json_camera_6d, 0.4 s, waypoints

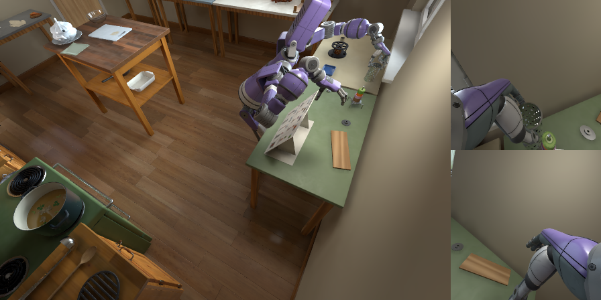R 515 -251 1036, 24 62 75, 89 17 -43, 96, tips 15 -12 123, 21 106 124, 4 106 125, -13 107 122. L 970 -536 1345, -16 83 53, -83 -41 39, 37, tips 15 -8 124, 15 -75 126, 7 -45 62, -11 -43 56. Base. Camera 1119, -8 -58 -81
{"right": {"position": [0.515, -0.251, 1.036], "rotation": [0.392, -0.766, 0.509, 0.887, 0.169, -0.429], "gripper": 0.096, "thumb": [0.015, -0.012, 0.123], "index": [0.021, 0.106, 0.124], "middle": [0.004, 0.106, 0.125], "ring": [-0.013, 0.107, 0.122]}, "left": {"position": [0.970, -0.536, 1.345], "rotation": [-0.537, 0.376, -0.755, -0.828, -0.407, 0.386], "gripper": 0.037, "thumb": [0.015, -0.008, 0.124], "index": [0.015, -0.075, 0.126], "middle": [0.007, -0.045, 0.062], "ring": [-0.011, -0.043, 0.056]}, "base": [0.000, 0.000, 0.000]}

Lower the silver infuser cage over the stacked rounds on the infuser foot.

{"right": {"position": [0.515, -0.251, 1.036], "rotation": [0.392, -0.766, 0.509, 0.887, 0.169, -0.429], "gripper": 0.096, "thumb": [0.015, -0.012, 0.123], "index": [0.021, 0.106, 0.124], "middle": [0.004, 0.106, 0.125], "ring": [-0.013, 0.107, 0.122]}, "left": {"position": [0.936, -0.495, 1.334], "rotation": [-0.538, 0.390, -0.748, -0.829, -0.409, 0.382], "gripper": 0.021, "thumb": [0.016, -0.027, 0.123], "index": [0.017, -0.057, 0.122], "middle": [0.007, -0.045, 0.063], "ring": [-0.010, -0.043, 0.056]}, "base": [0.000, 0.000, 0.000]}
